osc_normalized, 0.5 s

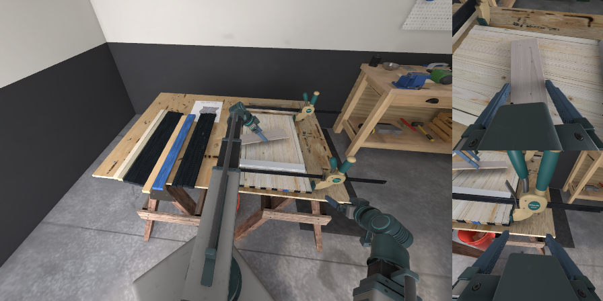R 585 89 91, 54 54 -64, 71 -70 0, 80. L 666 571 63, 59 -28 -76, -43 -90 -1, 77. Camera 12 66 710, 44 57 -69, 79 -61 0

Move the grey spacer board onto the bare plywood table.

[0.000, 0.000, 0.000, 0.000, 0.000, 0.000, -1.00, -0.299, 0.250, 0.005, -0.011, 0.000, 0.559, -0.60]
